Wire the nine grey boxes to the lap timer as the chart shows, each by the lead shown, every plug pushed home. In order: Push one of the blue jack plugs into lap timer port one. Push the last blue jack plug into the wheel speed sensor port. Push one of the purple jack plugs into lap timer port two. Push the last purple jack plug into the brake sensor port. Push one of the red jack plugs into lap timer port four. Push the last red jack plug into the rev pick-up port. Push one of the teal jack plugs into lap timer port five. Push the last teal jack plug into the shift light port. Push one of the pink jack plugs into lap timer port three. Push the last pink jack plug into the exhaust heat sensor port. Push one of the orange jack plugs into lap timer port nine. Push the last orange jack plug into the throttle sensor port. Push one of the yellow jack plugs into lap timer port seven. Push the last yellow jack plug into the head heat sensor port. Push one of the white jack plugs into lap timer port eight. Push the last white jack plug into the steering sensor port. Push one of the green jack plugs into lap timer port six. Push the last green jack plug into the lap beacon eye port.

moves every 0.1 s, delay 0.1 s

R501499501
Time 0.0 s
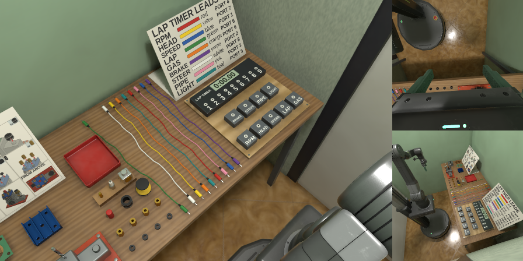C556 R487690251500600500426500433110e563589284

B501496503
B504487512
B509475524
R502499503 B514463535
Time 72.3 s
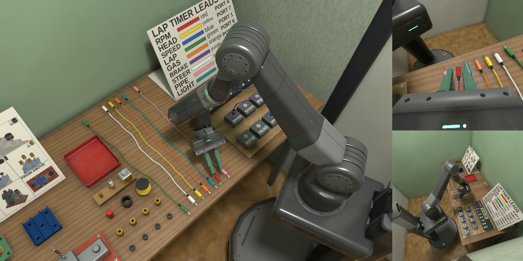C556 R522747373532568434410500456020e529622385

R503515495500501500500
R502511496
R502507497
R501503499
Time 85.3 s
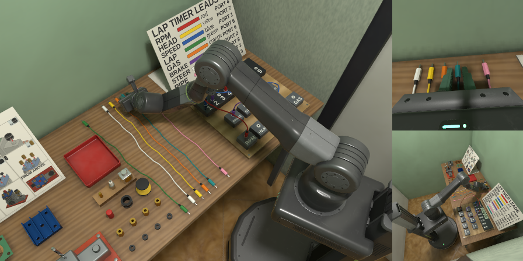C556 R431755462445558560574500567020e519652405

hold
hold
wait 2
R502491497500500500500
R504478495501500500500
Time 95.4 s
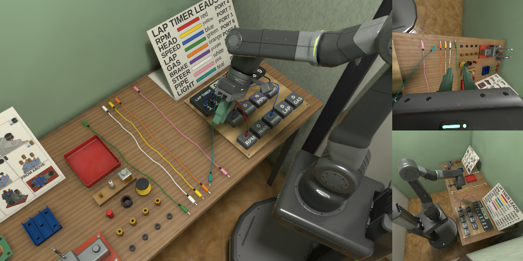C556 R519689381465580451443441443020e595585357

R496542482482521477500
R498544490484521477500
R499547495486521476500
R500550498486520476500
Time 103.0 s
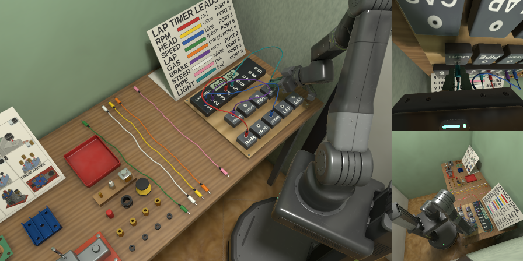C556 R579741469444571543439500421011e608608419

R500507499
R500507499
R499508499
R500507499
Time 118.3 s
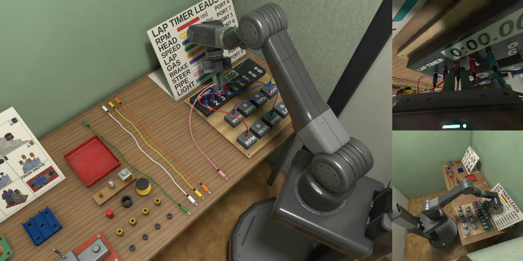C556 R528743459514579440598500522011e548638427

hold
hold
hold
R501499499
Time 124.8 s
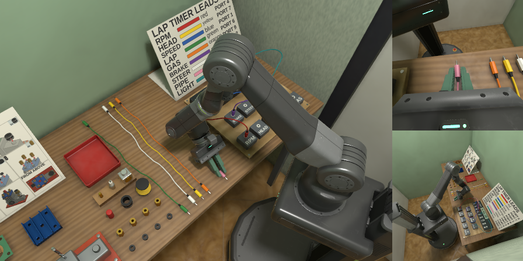C556 R527755374547568443423499436011e522628382

R502501500
hold
hold
R502491500501500502500
R502478500502500505500
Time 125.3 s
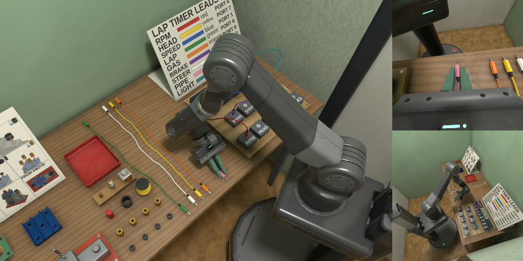C556 R527755375547568444423500436011e522628383

R501464499501500510500
R501454500500501516500
R502447503499501524500
R504444505498502531500
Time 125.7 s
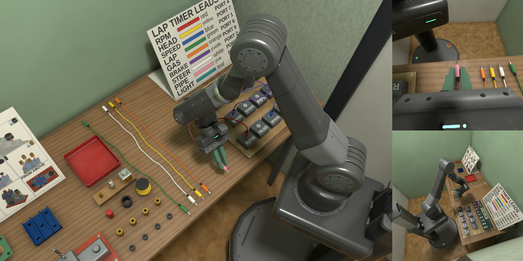C556 R527737375532577444424485436011e536612379

R507448511500504534500
R510454518503506534500
R514462526507508532500
R518469532510510530500
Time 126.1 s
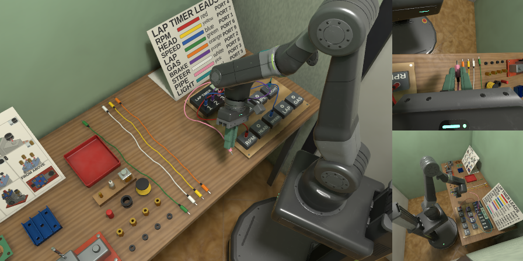C556 R530718380491583445436453440011e571592373

R521477537514512528500
R523484542517514526500
R524489545520514522500
R525492546523513518500
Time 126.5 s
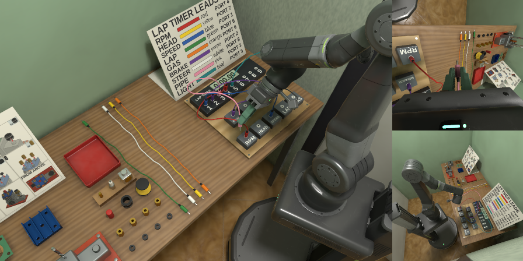C556 R539707396446578467449439439011e594585365

R525494545526512513500
R524495545527511508500
R524495546528510504500
R525495548528509500500
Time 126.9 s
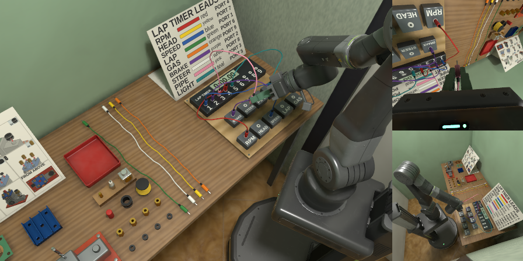C556 R552703419427567512448457426011e601585361

R526498550527508496500
R525503551524507493500
R523514550519505491500
R519527546513503489500
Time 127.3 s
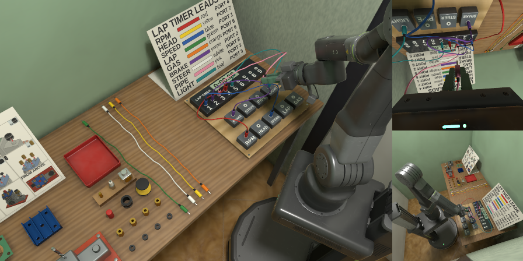C556 R563703442435561545438491422011e602585366

R511542535506501488500
R502552522500498489500
R497552512496497493500
R496545506494498497500
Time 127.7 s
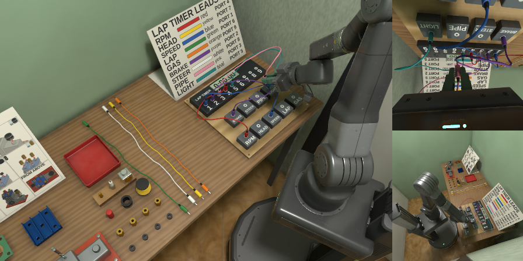C556 R568722456444567549438506422011e602592392

R496534502494499499500
R497524500495499499500
R498512499
R499503499499500500500
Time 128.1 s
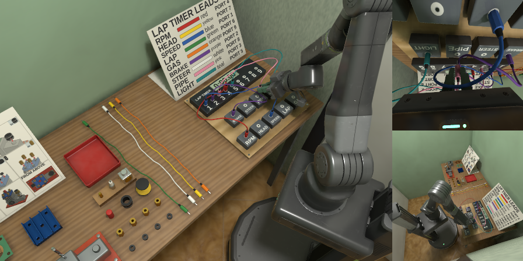C556 R566736457445572543439501421011e601601410

hold
hold
hold
hold
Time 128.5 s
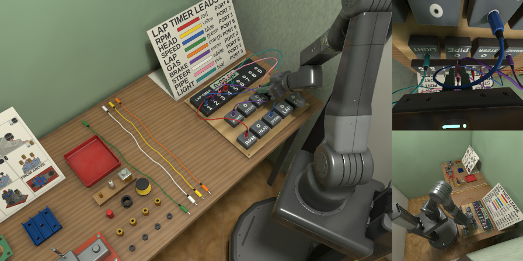C556 R566736457445572542439500421011e600602411

R499499499
hold
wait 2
R500500499
R500503498
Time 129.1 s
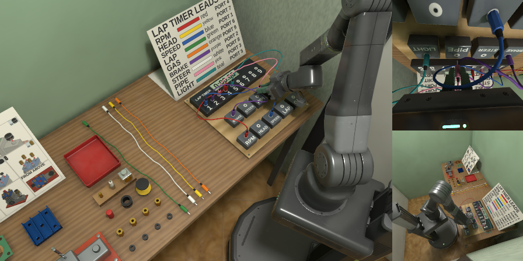C556 R566736457445572542439500421011e600602411

R500505498
R500505499
R500505499
R500505499
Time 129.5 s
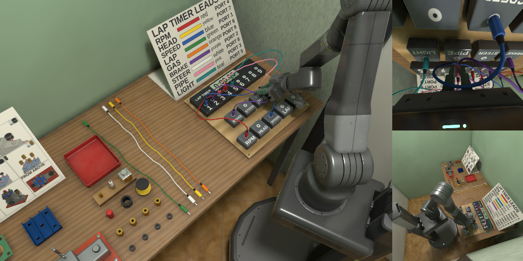C556 R566739457445572542439500421011e600603413

R500505499
R500505499
R500505499
R500505499
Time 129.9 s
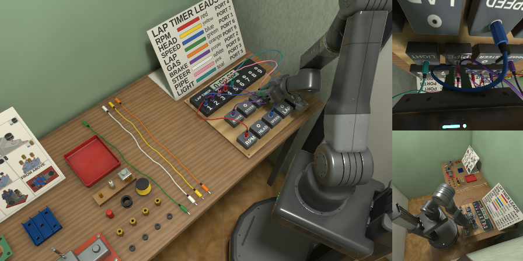C556 R566741457445572543439500421011e601605415

R500506499
R500506499
R499508499
R499509499
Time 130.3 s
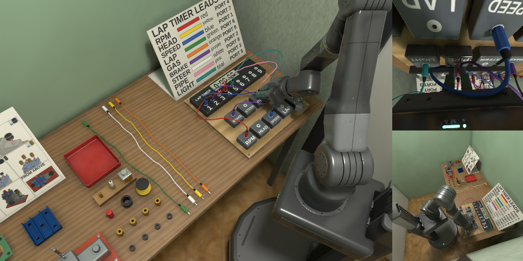C556 R566742457444571543439500421011e602607418

R499507499
R499500499500500500500
hold
hold
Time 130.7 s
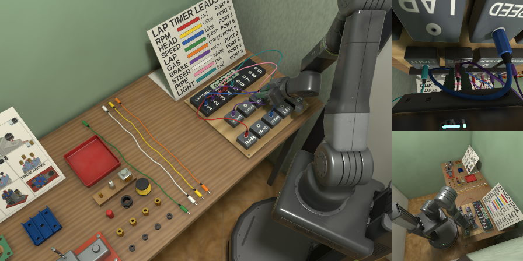C556 R566743457444571543439500421011e602608419

hold
hold
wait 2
R500500499500500500514
R500500499500500500509
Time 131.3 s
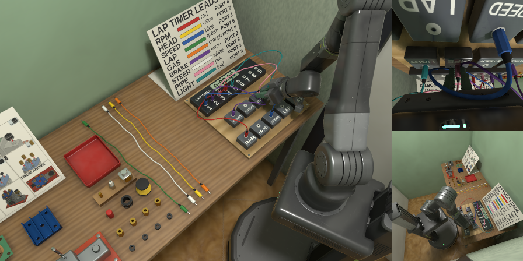C556 R566743457444571543439500421011e602608419

hold
hold
R501497498499500499500
R503493496498500498500
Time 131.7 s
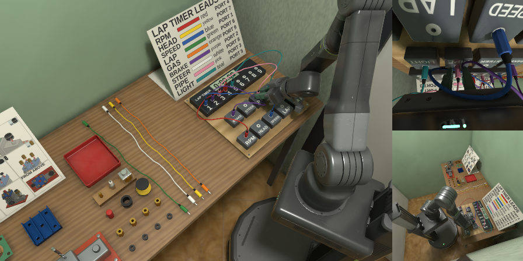C556 R566743457445571543439500421020e602608419

R507488493497500496500
R511483490496500494500
R511474491498500494500
R506465495504500497500
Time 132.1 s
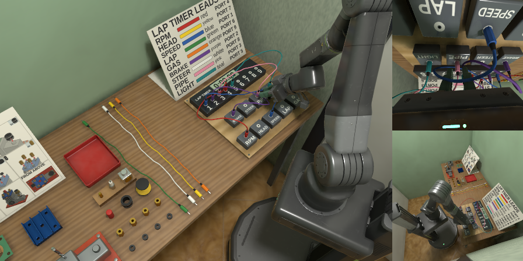C556 R569738454448576540439500421020e600601410

R503455497510500500500
R502444498513499500500
R501438497516496498500
R500436496518491494500
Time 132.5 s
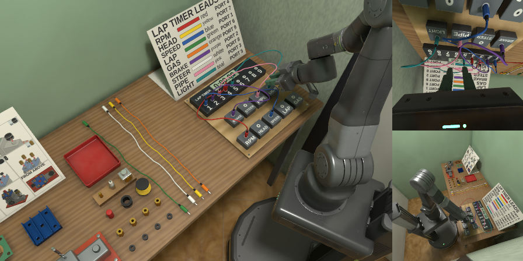C556 R572715453450570550440514421020e601590386

R494438494519486491500
R482442491519482489500
R469451487518478487500
R456464484515474485500
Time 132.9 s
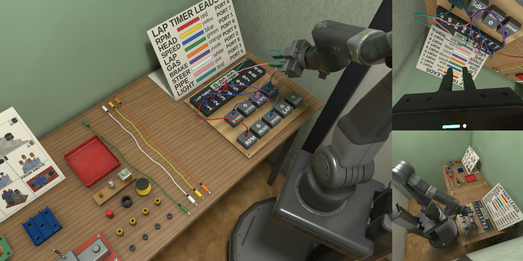C556 R566689449446562557464545418020e603584354

R447478482512471484500
R443491481510470483500
R442499480510470481500
R442502480512471481500
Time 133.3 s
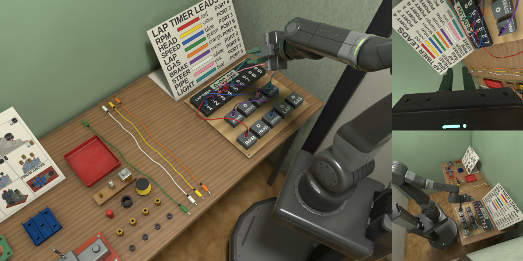C556 R546680442441566546508561421020e607584346

R442502480513471481500
R441503480515472482500
R441504480517473483500
R441504479518474484500
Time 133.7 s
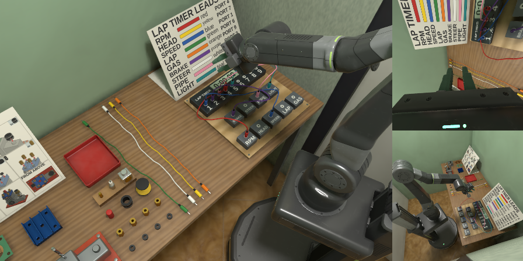C556 R517681432445576534562564455020e601584353

R440503479519475485500
R440503480520475487500
R440506482521477489500
R440510486521479490500
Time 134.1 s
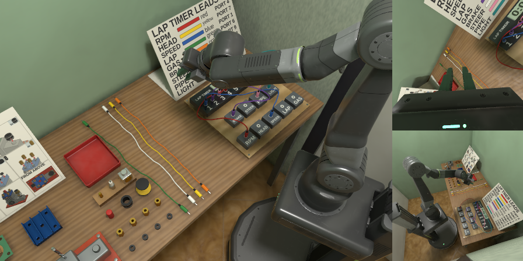C556 R493682424449578536583556496020e586586359

R440516493519481490500
R443524502518483491500
R449532512517486492500
R456538521515488492500
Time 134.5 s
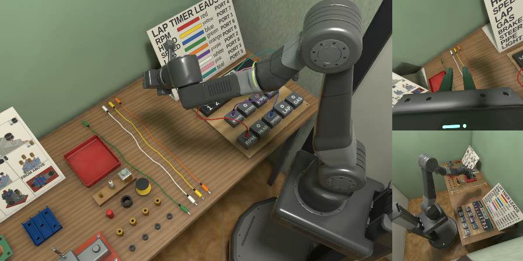C556 R466689420449574545586537536020e563593363

R462542529514490492500
R467544534513491493500
R471545536511492494500
R474546537510493495500
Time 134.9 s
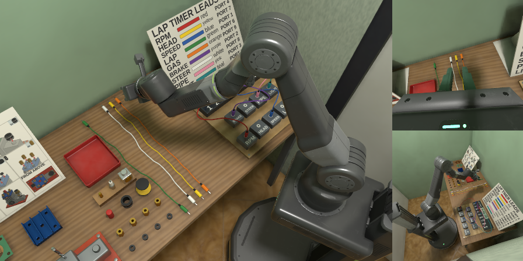C556 R446710432450569553580514558020e540607373

R474547537509494497500
R474548537508495498500
R477546534506496498500
R482542528503499499500
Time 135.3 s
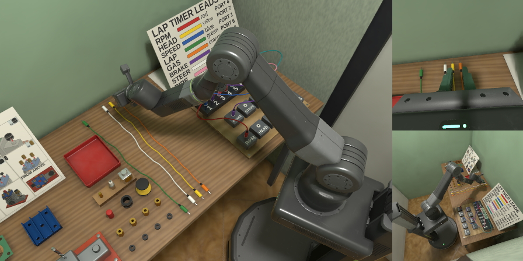C556 R433731446449565557575501566020e525627387

R488536522
R494528515
R498518510
R500508505
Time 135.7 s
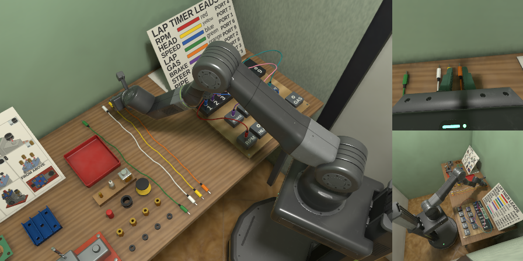C556 R427745454449564558575500566020e517643394

hold
hold
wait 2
R502500500
R503500501
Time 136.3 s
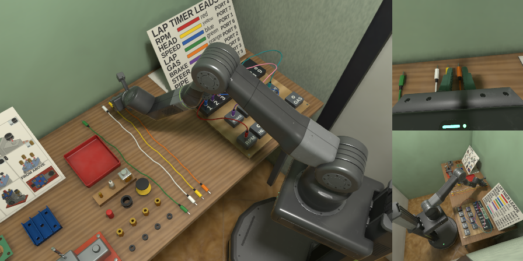C556 R427746455449564558575500566020e516645395

hold
hold
hold
R499506501
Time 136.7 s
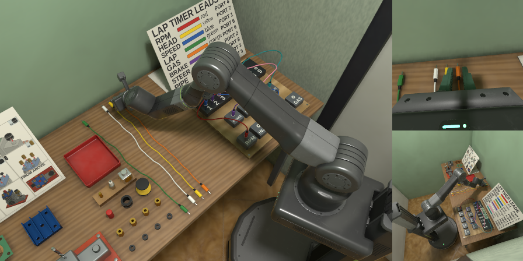C556 R427746455449564558575500566020e517645395

R497514504500499500500
R497517505500498500500
R497514504
R498511502
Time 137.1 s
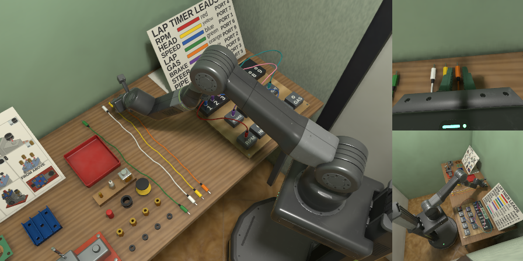C556 R426751457449564557574500567020e515650398

R499506501
R501502500
R501501500
hold
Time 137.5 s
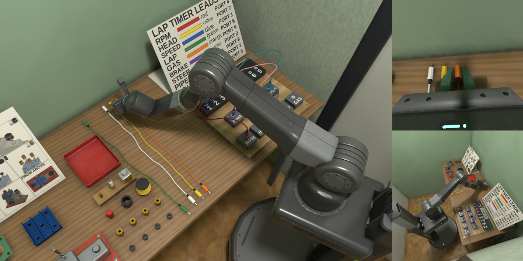C556 R425755457448564557574500567020e514653399

hold
R501501500500500500480
hold
hold
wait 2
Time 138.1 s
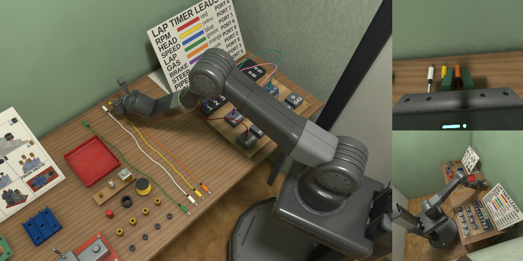C556 R425755457448564557574500567012e514653399

hold
hold
hold
R503490498499500500500
R504478496498500500500
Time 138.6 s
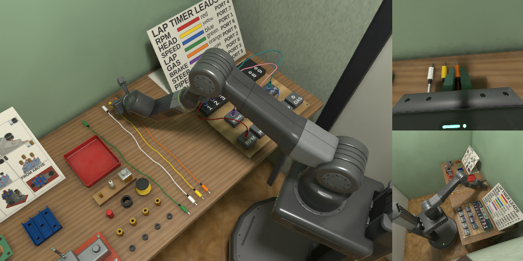C556 R425755457448564557574500567011e514653399

R506461493497503502500
R509451491496506504500
R513443490494509507500
R518440491492512509500
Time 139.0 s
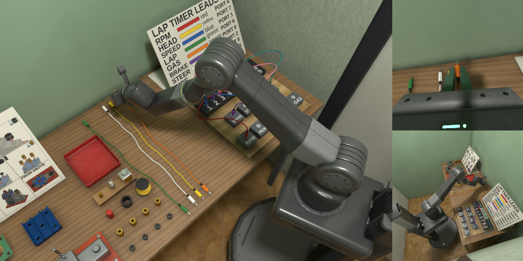C556 R428737454448565556578507563011e519640394

R527442492490514508500
R537448493488515508500
R548458497486518508500
R557468500484520507500
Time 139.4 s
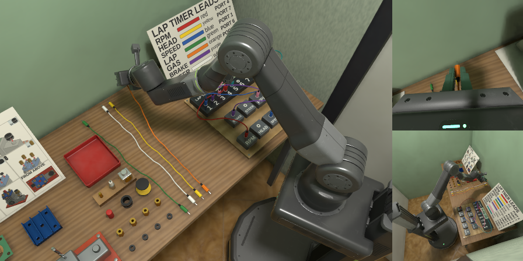C556 R439714451451566556586525545011e531620385

R562478502482521507500
R565486504480523508500
R565491506479524509500
R565493508479525510500
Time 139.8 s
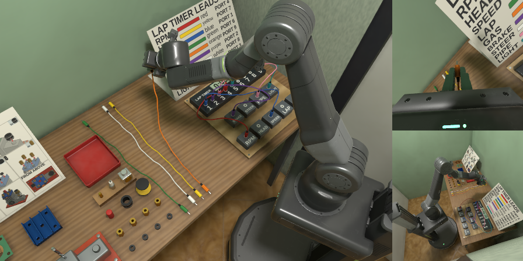C556 R468703453460577550589546501011e548604380

R565495512479527511500
R564498516478528512500
R561501519479528514500
R558503522480528515500
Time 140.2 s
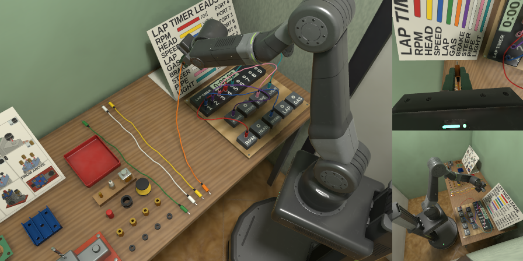C556 R496702459462584539570553452011e563596380

R556506525481528516500
R554507527482529517500
R553509529484529517500
R553510530485529518500
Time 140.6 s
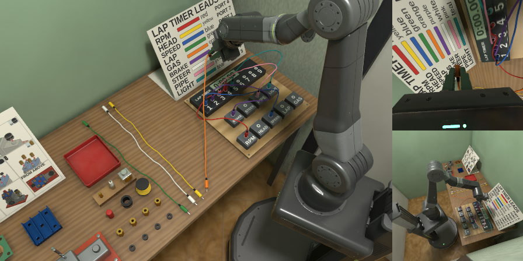C556 R521705470456584532526547415011e575594386

R554510530486529519500
R556510531488528519500
R556512531490527518500
R554516530491526516500
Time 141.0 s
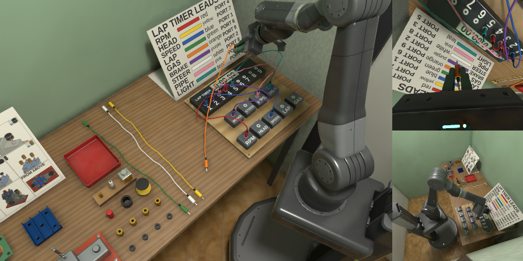C556 R545710485448577537475528407011e585596397

R551524526491523514500
R545533521492520512500
R531539512492513507500
R517541504493506502500
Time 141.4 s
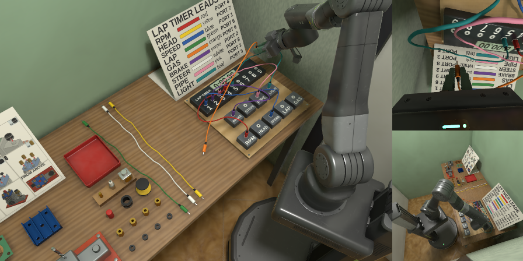C556 R566722496446571545442507419011e595603412

R507534499494503499500
R503524497496501499500
R501512497498500500500
hold
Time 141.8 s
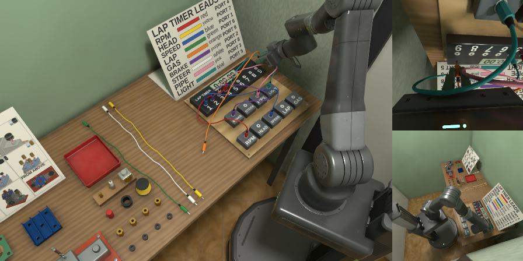C556 R569736496448575541439501421011e597611422

hold
R499499499
hold
hold
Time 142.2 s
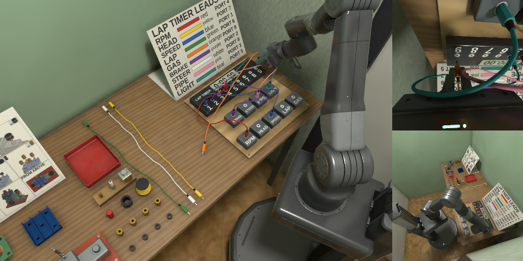C556 R569736496448575541439500421011e597612423

hold
R499499498
hold
hold
hold
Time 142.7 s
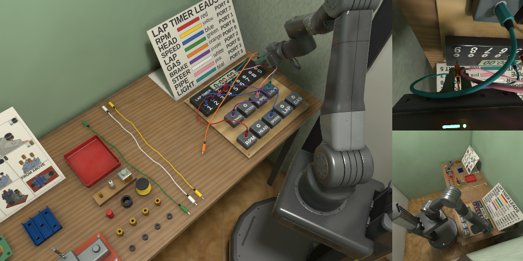C556 R569736496448575541439500421011e597611423

R500500499
R500502499
R501504498
R501505498
R500505499
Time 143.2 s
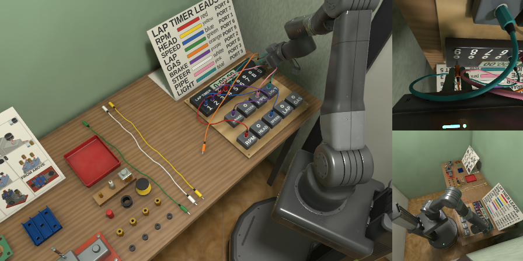C556 R569738496448575541439500421011e597612424

R500505499
R500505499
R500505499
R500505499
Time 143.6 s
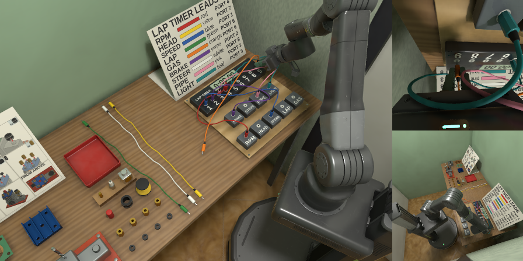C556 R569740496447575541439500421011e597614425

R500507499
R499506499
R499505499
R499507499
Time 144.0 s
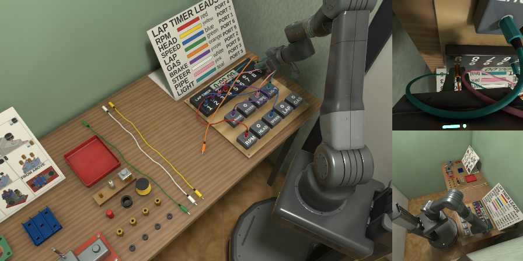C556 R569742496447575541439500421011e597615427

R499509499
R499507499499500499500
R500500499500500500500
hold
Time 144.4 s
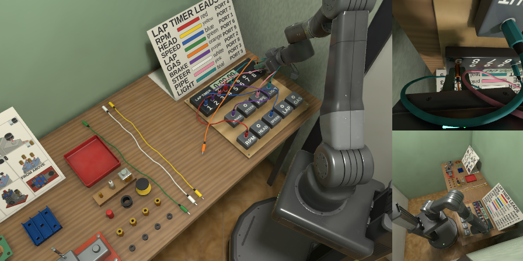C556 R569743496447574541439500421011e597616428

hold
R499500499500500499500
hold
hold
